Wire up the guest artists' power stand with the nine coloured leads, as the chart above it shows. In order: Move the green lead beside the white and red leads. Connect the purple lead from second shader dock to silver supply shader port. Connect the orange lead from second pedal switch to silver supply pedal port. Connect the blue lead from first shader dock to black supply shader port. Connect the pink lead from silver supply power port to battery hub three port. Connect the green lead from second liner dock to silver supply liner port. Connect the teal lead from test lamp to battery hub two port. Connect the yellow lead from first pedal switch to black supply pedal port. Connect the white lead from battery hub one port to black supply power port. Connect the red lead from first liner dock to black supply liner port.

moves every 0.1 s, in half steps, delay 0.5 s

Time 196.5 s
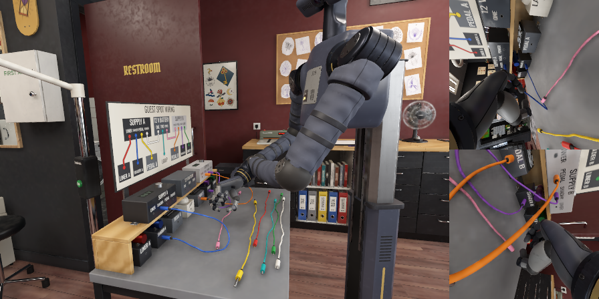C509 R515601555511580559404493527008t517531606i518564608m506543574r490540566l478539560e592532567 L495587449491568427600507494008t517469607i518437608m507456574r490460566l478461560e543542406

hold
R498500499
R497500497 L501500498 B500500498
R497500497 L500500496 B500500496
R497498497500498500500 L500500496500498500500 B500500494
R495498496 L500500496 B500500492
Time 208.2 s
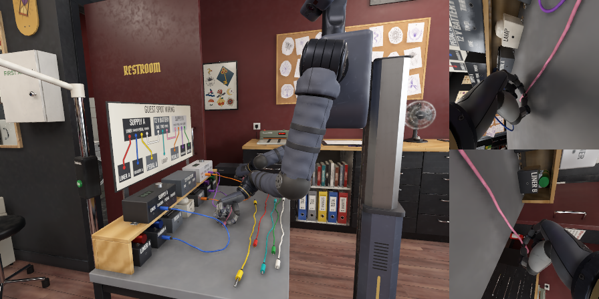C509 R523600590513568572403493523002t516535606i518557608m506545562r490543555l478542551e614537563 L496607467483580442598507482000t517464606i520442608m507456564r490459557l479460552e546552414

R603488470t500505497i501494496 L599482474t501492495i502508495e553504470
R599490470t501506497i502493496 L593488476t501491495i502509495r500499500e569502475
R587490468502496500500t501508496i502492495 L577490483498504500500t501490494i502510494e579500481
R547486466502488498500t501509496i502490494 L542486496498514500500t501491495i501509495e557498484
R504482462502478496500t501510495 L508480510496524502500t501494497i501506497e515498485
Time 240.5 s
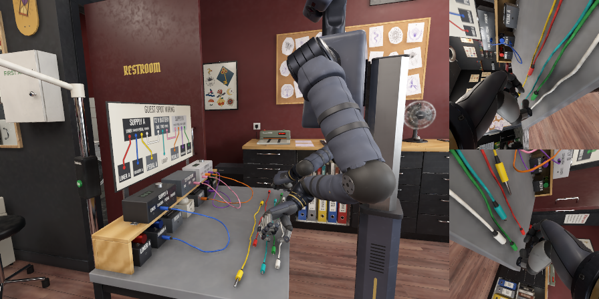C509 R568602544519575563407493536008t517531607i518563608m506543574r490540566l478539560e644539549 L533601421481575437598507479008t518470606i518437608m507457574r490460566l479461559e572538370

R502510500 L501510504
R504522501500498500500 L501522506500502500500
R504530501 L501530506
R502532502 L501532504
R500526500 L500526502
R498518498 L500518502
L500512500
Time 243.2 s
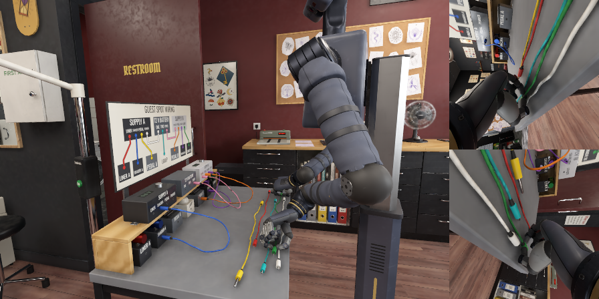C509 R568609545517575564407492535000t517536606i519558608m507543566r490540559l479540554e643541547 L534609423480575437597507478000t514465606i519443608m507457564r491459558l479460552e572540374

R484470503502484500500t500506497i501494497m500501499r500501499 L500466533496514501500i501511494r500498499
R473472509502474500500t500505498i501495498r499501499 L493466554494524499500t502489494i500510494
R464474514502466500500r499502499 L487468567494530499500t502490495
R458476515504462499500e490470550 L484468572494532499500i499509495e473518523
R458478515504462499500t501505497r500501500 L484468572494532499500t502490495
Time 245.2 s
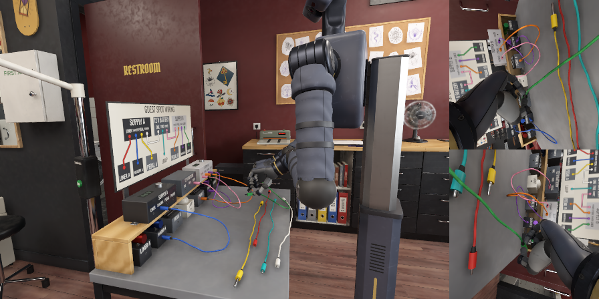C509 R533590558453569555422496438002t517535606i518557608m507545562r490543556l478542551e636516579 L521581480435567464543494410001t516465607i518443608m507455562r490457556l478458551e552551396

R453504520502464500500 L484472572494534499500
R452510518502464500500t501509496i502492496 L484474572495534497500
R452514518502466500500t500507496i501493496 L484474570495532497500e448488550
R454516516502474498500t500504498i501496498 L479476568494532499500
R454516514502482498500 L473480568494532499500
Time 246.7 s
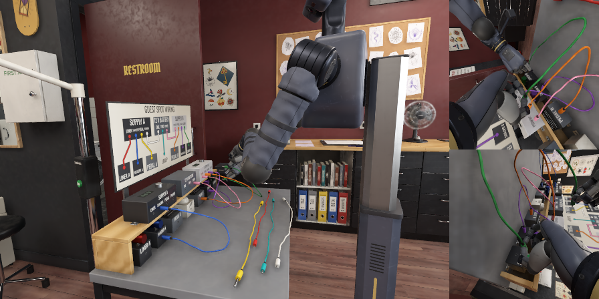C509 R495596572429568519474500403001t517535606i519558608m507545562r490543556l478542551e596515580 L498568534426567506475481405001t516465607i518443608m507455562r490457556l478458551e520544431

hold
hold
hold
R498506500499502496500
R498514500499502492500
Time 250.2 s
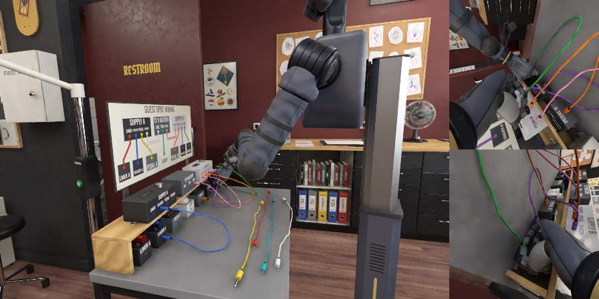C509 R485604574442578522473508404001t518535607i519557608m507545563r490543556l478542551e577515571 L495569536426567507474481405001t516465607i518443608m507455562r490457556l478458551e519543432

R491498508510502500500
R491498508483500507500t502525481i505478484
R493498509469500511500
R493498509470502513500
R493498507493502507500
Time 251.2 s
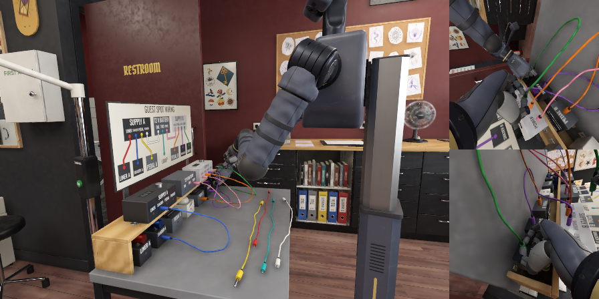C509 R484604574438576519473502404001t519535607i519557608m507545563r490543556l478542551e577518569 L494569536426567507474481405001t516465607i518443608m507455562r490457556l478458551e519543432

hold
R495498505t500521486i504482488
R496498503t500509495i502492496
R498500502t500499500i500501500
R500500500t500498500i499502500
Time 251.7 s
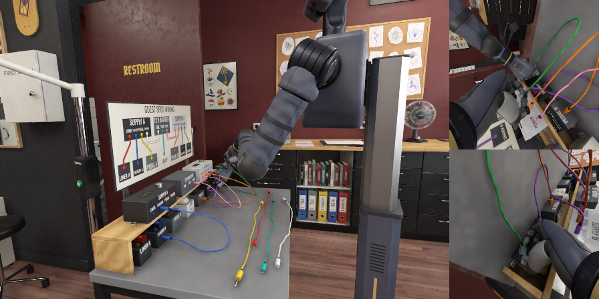C509 R484604574440572534474523406001t519535607i519557608m507545563r490543556l478542551e578513574 L494569536426567507474481405001t516465607i518443608m507455562r490457556l478458551e519543432

R504496497t500496500i499503500
R507488495t500495501i499504500
R521480492t500497500i500504500m500499505r500498503l500499501
R535474490t499500499m500499506r500498506l501498505
R554474485i500501500m500500506r500499504l500498504
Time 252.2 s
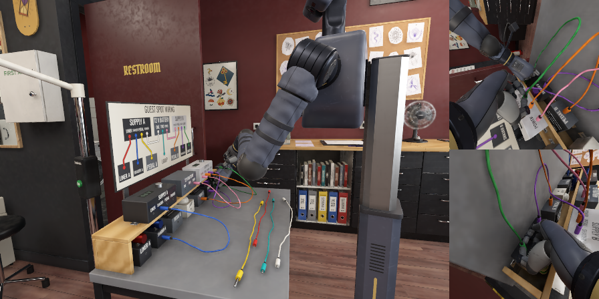C509 R484604575440572535473523406003t519534607i519558608m507545563r490543556l478542551e578512574 L494569536426567507474481405001t516465607i518443608m507455562r490457556l478458551e519543432

R570476484m500500506r500500502l501499506
R580476484m500500505r500500502
R579474484l501499504
R577472487496506503500r500500502l500500502 L499500506
R575468489495514505500m500500501r500500502l500500501 L499500520
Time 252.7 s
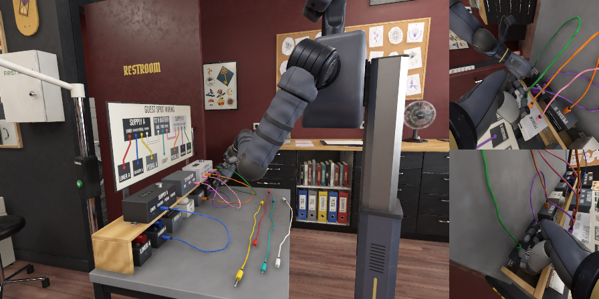C509 R493598571440572535473523407008t518531606i518562608m507544569r490541561l478540555e584505581 L494569536426567507474481405001t516465607i518443608m507455562r490457556l478458551e519543432

R574468495491524508500r500500502 L501502551
R567470503490530512500r500500502 L499504579
R559482522488532512500 L495504586e497468580
R547490547488534514500 L487504579500502500500e480456570
R537496565490534514500e589532487 L476508559e471454554
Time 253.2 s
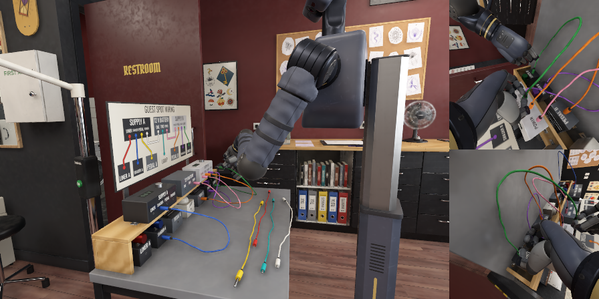C509 R514590568440571538466520408007t518531606i518562608m507544574r490541564l479539560e599493591 L494569539426567507474481405001t516465607i518443608m507455562r490457556l478458551e519542434

R533498572490532514500e578530482 L468508540e472460537
R529498574490532514500e570530480 L472508525e478468524
R531500574490532512500 L480506516e485478517
R525500561492528510500 L489502508
R518500544493520509500
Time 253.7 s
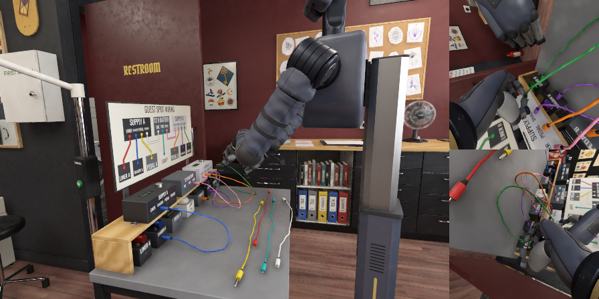C509 R528586579445569548438505422007t518531606i518562608m507544574r490541566l479539560e622496591 L491571558426567507474480405001t516465607i518443608m507455562r490457556l478458551e517533453

R508500521497510505500
hold
hold
hold
L502506500499498496500
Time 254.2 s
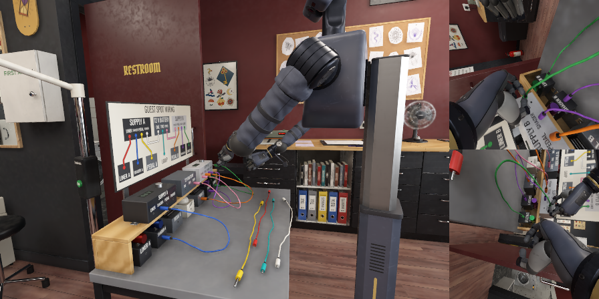C509 R534586595451568555422493438007t518531606i518562608m507544574r490541566l479539560e635501587 L487572562426567507474481405001t516465607i518443608m507455562r490457556l478458551e513528457

L502512498497496492500e493490505
L499522496496496487500e485484507
L495526495495494485500e483480507
L495524495498494486500e487484506
L496512499499496492500e489486506
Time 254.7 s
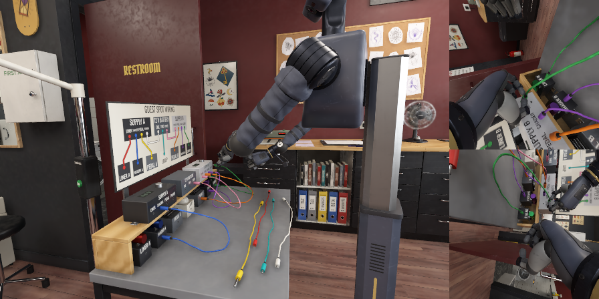C509 R534586595452568555421493439007t518531606i518562608m507544574r490541566l479539560e635501587 L487572561427568507474481405001t516465607i518443608m507455562r490457556l478458551e514528457

L492506501e491486506
L488500502e489486506
L488498502e489486504
L490500502e490488504
hold
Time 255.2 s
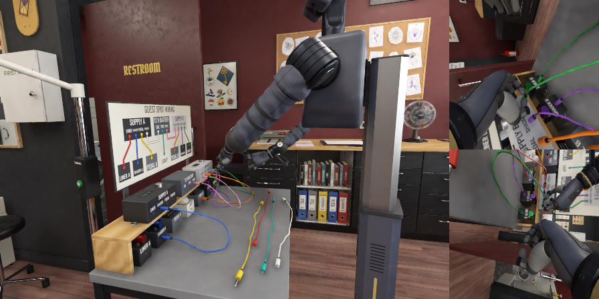C509 R534586595452568555421493439007t518531606i518562608m507544574r490541566l479539560e635501587 L486578560434575501476481405001t516465607i518443608m507455562r490457556l478458551e510524459

Lt500492496i502507496
hold
hold
hold
hold
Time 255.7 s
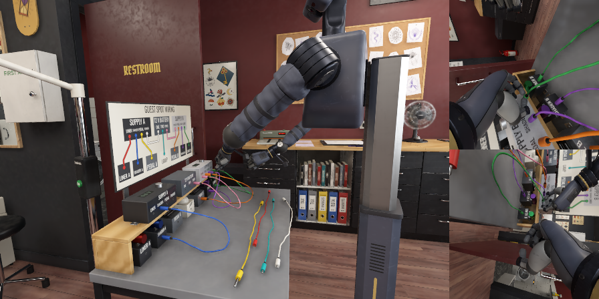C509 R534586595451568555421493439007t518531606i518562608m507544574r490541566l479539560e635501587 L484578561434575501476481405001t516465606i519444608m507455562r490457556l478458551e508521460

Lt502487493i501511493m500500501r500501501l501501501
Lt503480487i502518487m500500502
L494498501t504476484i504522484m500500501
L486496502i505522483e492488503
L482494503t505475483m500500499r500499499l500499499e487482504
L484496501500500500500e486484502
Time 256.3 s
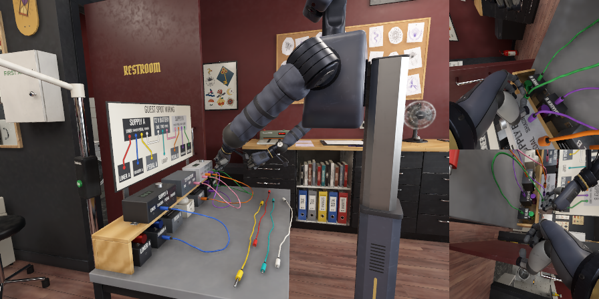C509 R534586595451568555421493439007t518531606i518562608m507544574r490541566l479539560e635501587 L484578561434575501476481405000t515465606i520444608m507455562r490457556l478458551e508521460

L488502500494500501500t504475481e492480512
L490502502483500505500e501466532
L489502504473500509500e512460549
L489502504469500509500
L488502502481500505500
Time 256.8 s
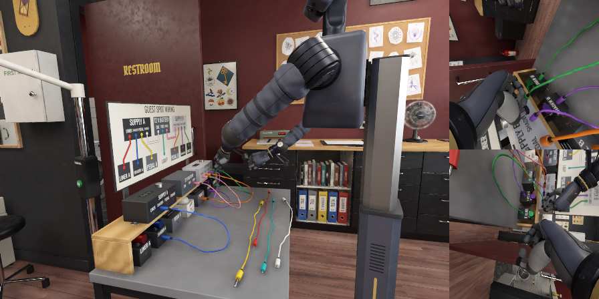C509 R534586595451568555421493439007t518531606i518562608m507544574r490541566l479539560e635501587 L483577561435576501476481405000t515465607i519445607m507455563r490457556l478458551e506519461

L498504498506500497500t506480487i504517488
L497502492525500494500
L494502491533500490500i504518488
L495504493521500494500t507479485i505519486
L495506497500500500500
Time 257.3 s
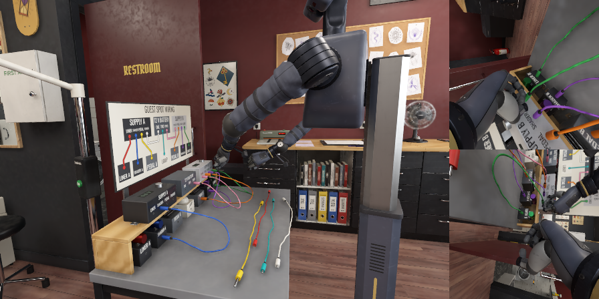C509 R534586595451568555421493439007t518531606i518562608m507544574r490541566l479539560e635501587 L482577562431571487478462410000t515458603i520450604m507455563r490457556l478458551e509511471

L498506500492500501500i505519485
L498506500494500501500t506483487i504516488m500499498r499499498l500499499
Lt505487491i503511492m500499497l500499498
Lt504491494i502507495r500499498
L498500498t503496497i502503498m500499498r500499498l499499498
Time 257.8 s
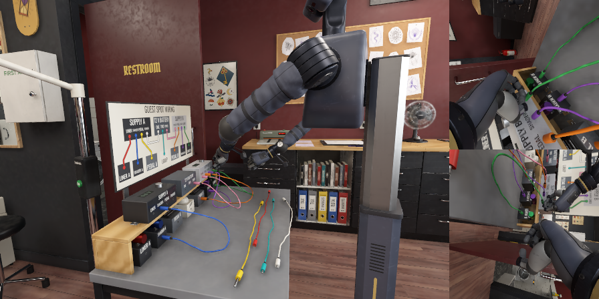C509 R534586595451568555421493439007t518531606i518562608m507544574r490541566l479539560e635501587 L482577562434575499476478405000t515457605i520450606m507455563r490457556l478458551e505515463

Lt503502500i501498501m500499498
Lt502502500i500498501m500501502r500500501l501501502
Li499497501m500502505r500501504l502502504
Li500498501m500502506r500502505l502502505
Lt501501500m500501505
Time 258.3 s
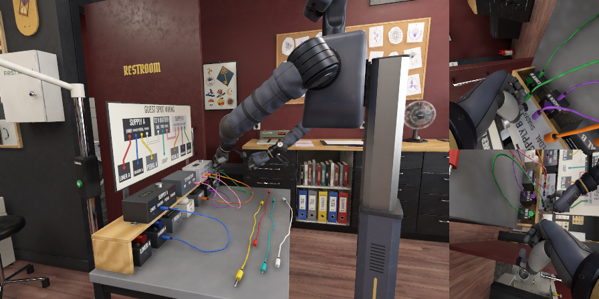C509 R534586595451568555421493439007t518531606i518562608m507544574r490541566l479539560e635501587 L482577562434575498476476406000t515458604i520450606m507454560r490456554l478457549e505514464

Lt501505501i500494502m500501506r500502504l501501504
Lt500510502i499489502m500500506r500500504l501502505
Lt500509501i499488502m499500506r500501503l500501504
Li498492501m499500505r500500502l500500503
Lt500501500i498497500m500500503r500500502l500500502
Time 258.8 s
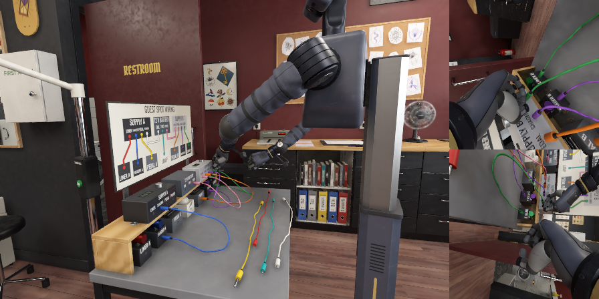C509 R534586595451568555421493439007t518531606i518562608m507544574r490541566l479539560e635501587 L481577562434575497476476406000t516461605i521448606m507456565r490458558l479459553e505514464

Li499500500r500500502
Li499501500r500500502
Lt501499500l500501501
Li500501500r500501501
L502502498503502504500r500501501
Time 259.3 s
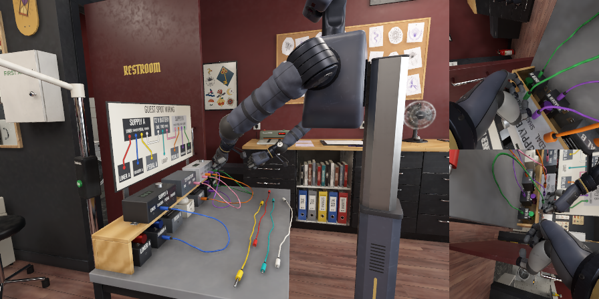C509 R534586595452568555421493439007t518531606i518562608m507544574r490541566l479539560e635501587 L481577562434575497476476406010t517471606i519435608m506457574r490459563l479460558e505514464

L506504497508504509500t500499500i500501500
L507506495511506514500
L509506492513506514500
L507506493510504510500
hold
L500500500500502502500
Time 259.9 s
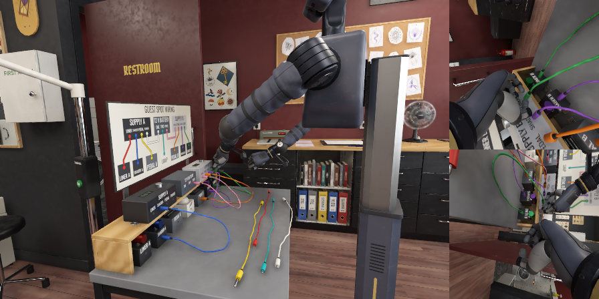C509 R534586595452568555421493439007t518531606i518562608m507544574r490541566l479539560e635501587 L482577562430572501476478406008t517469606i518437608m506456574r490460566l479461560e505516462

hold
L500500500
hold
hold
L500504500
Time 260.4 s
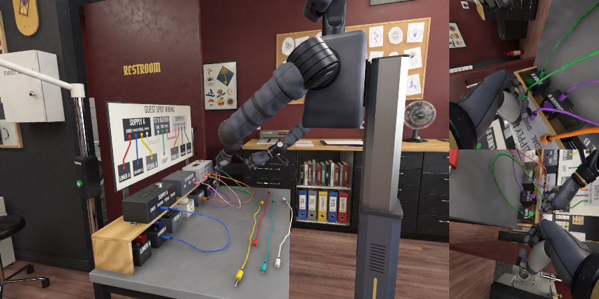C509 R534586595452568555421493439007t518531606i518562608m507544574r490541566l479539560e635501587 L483578561426567507474481405008t517469606i518437608m506456574r490460566l479461560e504519459

L502506500
L504506499
L502504500
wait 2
L502500500t500497500i500505500
Lt500496500
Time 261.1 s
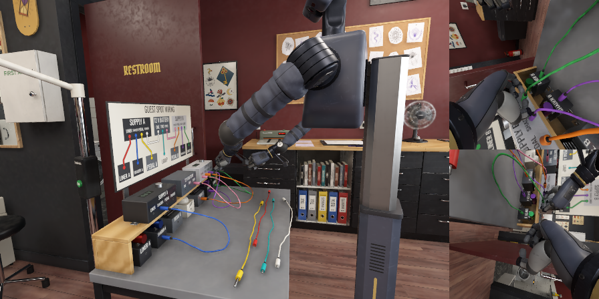C509 R534586595452568555421493439007t518531606i518562608m507544574r490541566l479539560e635501587 L483579561426567507474481405008t517469606i518437608m506456574r490460566l479461560e505519459

Li501505500
Lt500497500i500503500
Lt501498498i501505497m500500499l500500499
Lt502489493i503512492m500500497r500500498l501500498
Lt502482488i504518487r500500497l501500497
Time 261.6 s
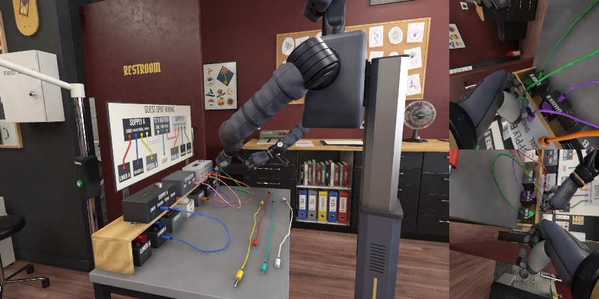C509 R534586595452568555421493439007t518531606i518562608m507544574r490541566l479539560e635501587 L483579561426567507474481405004t517467606i518440608m506456574r490460566l479461560e505519459

Lt502483490i501516489m500500497r500500497
Lt502484491i500515491m500500497r500500497l501500497
Lt503488494i501513493m500500497r500500497
Lt502492496i501509495m500500497r500500497l501499498
L498498500500498500500t502496498i501506497m500500497r500500497l500500498
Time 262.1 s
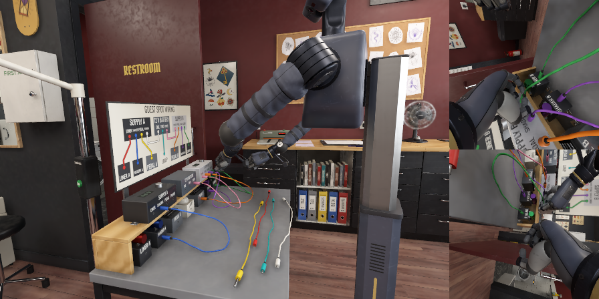C509 R534586595452568555421493439007t518531606i518562608m507544574r490541566l479539560e635501587 L483579561426567507474481405000t518465605i522444607m506456572r490460564l479461558e505519459

Li501505497m500500497l500500498
Lt501496498m500500497r500499497l500500498
Li501504498m500500497l500499498
Lm500499498
Lr499499499l500499499
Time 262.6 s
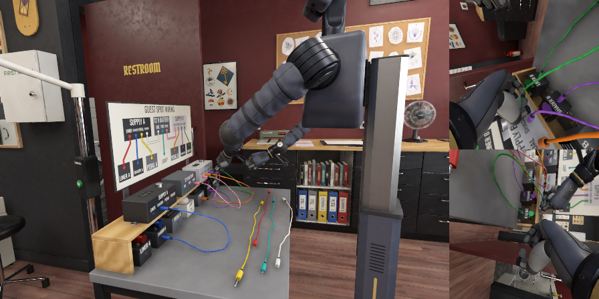C509 R534586595452568555421493439007t518531606i518562608m507544574r490541566l479539560e635501587 L483579561426567507474481405000t517465606i518443608m507456567r490460560l479461554e505519459

Lt501496499r499498499l500499500
hold
L500500498
hold
L498500498
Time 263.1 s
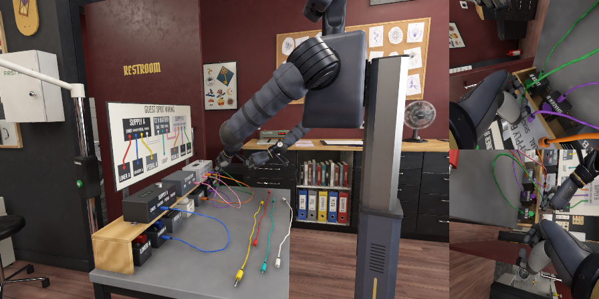C509 R534586595452568555421493439007t518531606i518562608m507544574r490541566l479539560e635501587 L483579561426567507475481405001t518465606i519443608m507455563r490459557l479460551e505519459

hold
hold
L498498498499500496500t501494497i501505497r500499500l500499500
L496496501499500494500
L496496501499500492500i500506497
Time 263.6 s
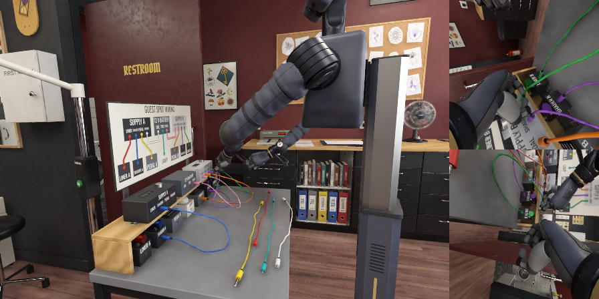C509 R534586595452568555421493439007t518531606i518562608m507544574r490541566l479539560e635501587 L483579561426567507474481405002t518466606i519443608m507455563r490458556l478459552e505519459

L496498501497498494500t502493497i501507497
L496498499497498496500t502491496i502509496
Lt501490495i502510495r500500499l500500499
Lt501490495i501510494
hold
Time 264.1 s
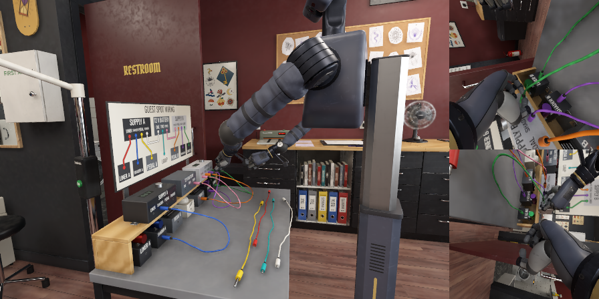C509 R534586595451568555421493439007t518531606i518562608m507544574r490541566l479539560e635501587 L483579561429570506474481405002t518466606i519443608m507455563r490457556l478458551e504518459

Lt501491496
hold
Lt502489494i503512493l501500501
Lt503481489i504518488m500500501r500500501
L496500499t503477485i505522484
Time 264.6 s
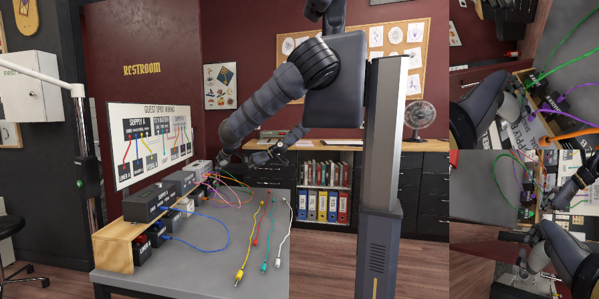C509 R534586595451568555421493439007t518531606i518562608m507544574r490541566l479539560e635501587 L483579561430571505474481405001t518465606i518443608m507455563r490457556l478458551e504518460

L489500498m500499500
L484500499498500500500i505523483m500500499r500500499
L484498499489500504500l500500499
L486498500477500508500t504479487
L488498502471500509500
L488498502473498509500
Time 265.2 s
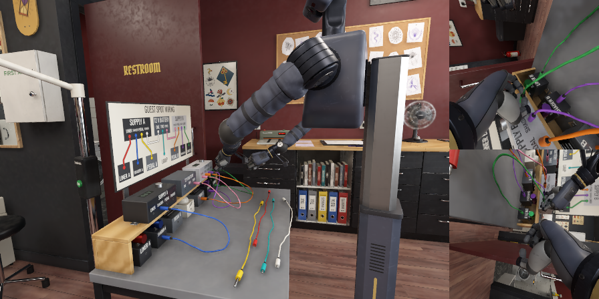C509 R534586595451568555421493439007t518531606i518562608m507544574r490541566l479539560e635501587 L483579561430571505474481405000t518464605i519443608m507455564r490457557l478458551e504518460

L488496500494498503500
L488496500519500495500
L487496498533500490500
L486496498531500493500
L486498500508498499500e490496492
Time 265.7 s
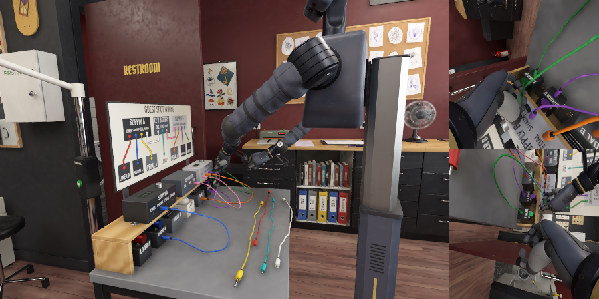C509 R535586595451568555421493439007t518531606i518562608m507544574r490541566l479539560e635501587 L482579560426567492475462411000t518463604i519444607m507455563r490457556l478458551e508514468

L486498500481498507500
L488496502469500509500
L486496502471500509500
L486496500492498503500t503480489
L486496498518498497500
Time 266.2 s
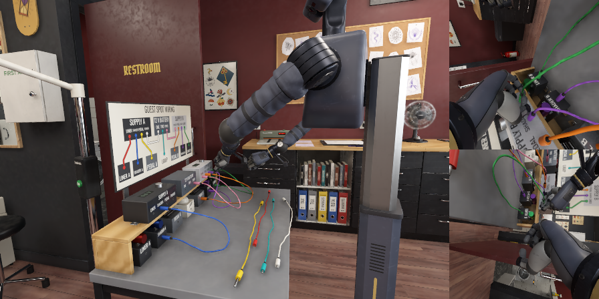C509 R534586595451568555421493439007t518531606i518562608m507544574r490541566l479539560e635501587 L482579561430571504474479406000t518462604i519444607m507455563r490457556l478458551e504517461

L486496498533500492500
L486496498531500493500
L484496499508498499500
L482496501481498505500
L482498503467498510500
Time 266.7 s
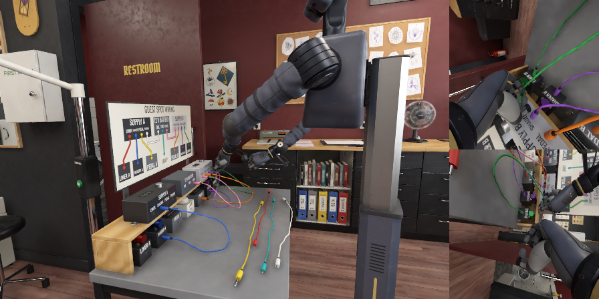C509 R535586595451568555421493439007t518531606i518562608m507544574r490541566l479539560e635501587 L482579561427568496475468409000t519462604i519444607m507455563r490457556l478458551e506514465

L482496503467500510500
L482496501481500505500
L482496501492498503500
L482496499498498502500
hold
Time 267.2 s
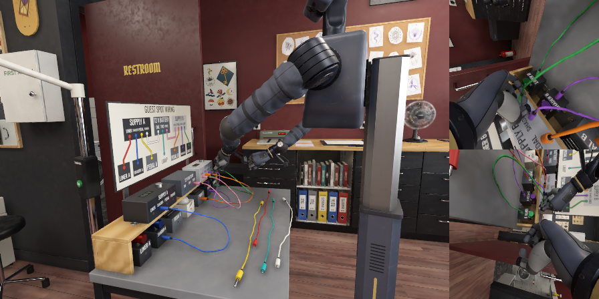C509 R535586595451568555421493439007t518531606i518562608m507544574r490541566l479539560e635501587 L482579561427568494475465410000t519463604i519444607m507455563r490457556l478458551e507514466

hold
L488498500t501485493i503518488
L494498499t500495498i501507497
L496500499t500501500i500499500
L497502496t501502500i500498500
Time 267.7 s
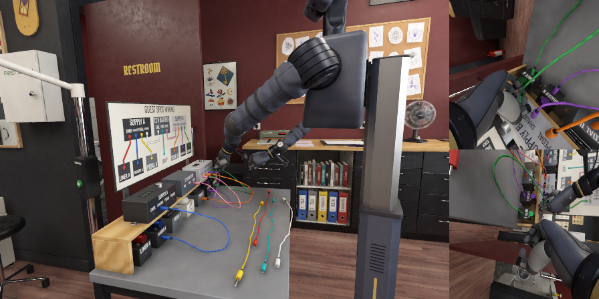C509 R534586595451568555421493439007t518531606i518562608m507544574r490541566l479539560e635501587 L482579561426566490475459412000t519463604i519444607m507455563r490457556l478458551e509512470

L500500498506500499500t500503500i499498500
L504500497512500498500t500503501i500498499
L508498499516500499500e481506475
L510498498520502499500t500500499
L512496498520502499500t500498499
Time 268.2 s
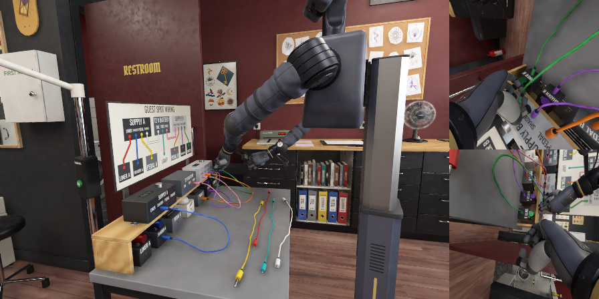C509 R534586595451568555421493439007t518531606i518562608m507544574r490541566l479539560e635501587 L482579560425566490476459412001t519464604i519442608m507455563r490457556l478458551e509512470

L512498498520502499500t499499500i499498501m500501503r500501502l500501501
L508498499516500499500t499500501m500501505r500500503l500502504
L504500499512500500500t499502502m500501507r500501503l500501503
Lm500500506r500501506l501501505
L502500500m500500505r500501504
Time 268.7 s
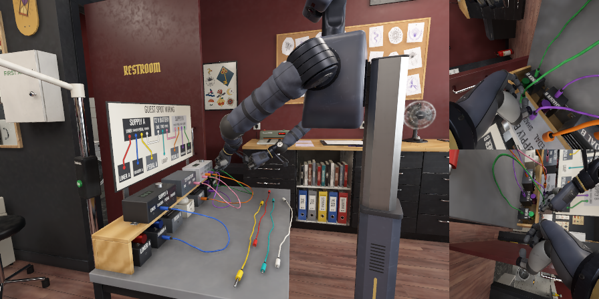C509 R534586595451568555421493439007t518531606i518562608m507544574r490541566l479539560e635501587 L483579560426567500475472407004t519467604i519440607m507455563r490457556l478458551e505515463

Li500499500m500500504r500500504l500500503
Lt500501500r500500502l500500502
Lr500500502
Lr500500502l501500501
Ll501500501
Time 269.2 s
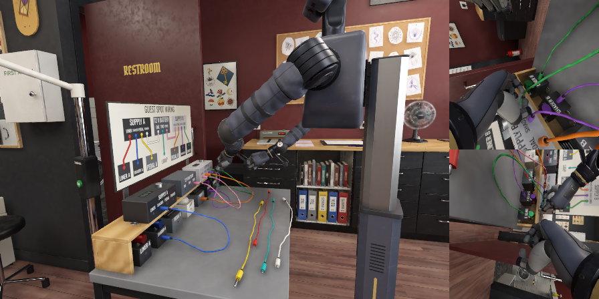C509 R534586595452568555421493439007t518531606i518562608m507544574r490541566l479539560e635501587 L485579561426567506474481405006t518468606i518438608m507456572r490459562l478460556e504518459

Lr500501501
L502498498
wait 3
Lt499495500i500505500
hold
Li500505500
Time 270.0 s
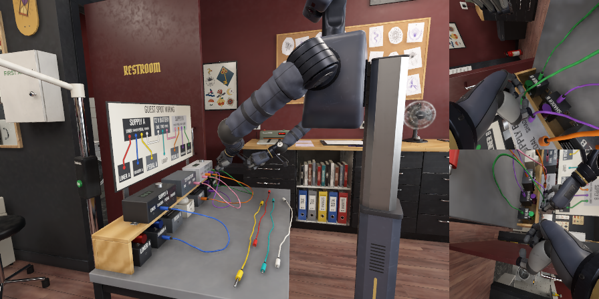C509 R534586595452568555421493439007t518531606i518562608m507544574r490541566l479539560e635501587 L485578560426567506474481405007t518469606i518437608m507457574r490460566l479460559e504518459

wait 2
Lt500502501
Lt501498498i501506497m500500499r500500499l500500499
Lt501496497i501507496m500500497r500500497l500500497
Lt501494497i501507497
Lt501495498m500500497r500500497l501500498
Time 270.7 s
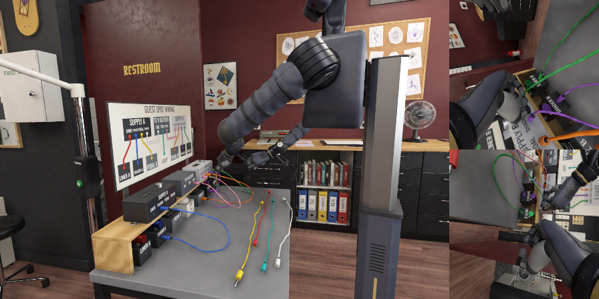C509 R534586595452568555421493439007t518531606i518562608m507544574r490541566l479539560e635501587 L485579560426567506474481405000t517464606i518443608m507457574r490460566l479460559e504518459

Lt501496498i501505498m500500497r500500497l501499498
Lt500496498m500500497r500500497l500499498
Lt500497499i501504499m500500497r500500497l500500498
Li500503499m500500497l500500498
Lr500499499l500499498
